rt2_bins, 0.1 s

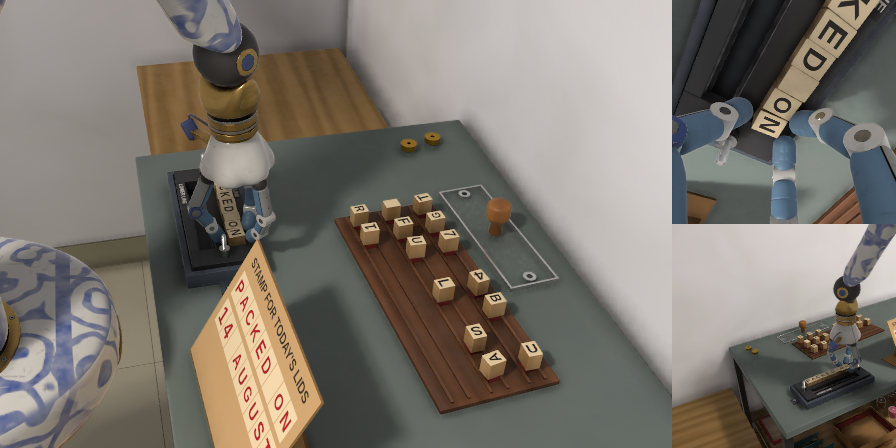R 400 213 845, 4 1 -100, 100 3 4, 24, tips 0 -34 146, 11 7 146, -12 7 146. Base. Camera 270 -631 1499, 23 76 -61, 96 -27 3

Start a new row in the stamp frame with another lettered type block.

0 129 128 133 128 128 128 211 128 128 128 128 128 128 128 128 128 128 128 128
